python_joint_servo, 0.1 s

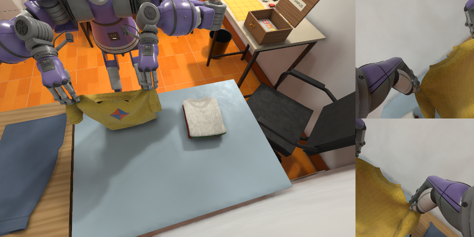R joints 105 55 -56 134 48 -84 60, 511 -130 286, 35 7 -94, 92 19 35, 0, tips 15 36 125, 22 49 125, 3 49 126, -13 47 122. L joints 121 55 -75 134 49 -80 70, 510 117 286, 35 -7 -93, -92 16 -36, 0, tips 14 -37 125, 21 -51 126, 4 -49 127, -13 -47 122. Torso joints 393. Base. Camera 908 109 758, -46 15 -88, 25 97 4
right.servo_j([1.835, 0.958, -0.982, 2.338, 0.843, -1.458, 1.041])
right.gripper.move(0.000)
right.move_thumb(0.015, 0.036, 0.125)
right.move_index(0.022, 0.049, 0.125)
right.move_middle(0.003, 0.049, 0.126)
right.move_ring(-0.013, 0.047, 0.122)
left.servo_j([2.112, 0.967, -1.301, 2.345, 0.851, -1.391, 1.217])
left.gripper.move(0.000)
left.move_thumb(0.014, -0.037, 0.125)
left.move_index(0.021, -0.051, 0.126)
left.move_middle(0.004, -0.049, 0.127)
left.move_ring(-0.013, -0.047, 0.122)
torso.move(0.393)
base.move(0.000, 0.000, 0.000)

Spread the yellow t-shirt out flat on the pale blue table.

right.servo_j([1.803, 0.937, -1.007, 2.274, 0.779, -1.404, 1.022])
right.move_thumb(0.016, 0.050, 0.120)
right.move_index(0.021, 0.041, 0.123)
right.move_middle(0.004, 0.044, 0.124)
left.servo_j([2.090, 0.945, -1.341, 2.280, 0.788, -1.344, 1.221])
left.move_thumb(0.016, -0.051, 0.121)
left.move_index(0.020, -0.043, 0.123)
left.move_middle(0.004, -0.045, 0.124)
torso.move(0.390)
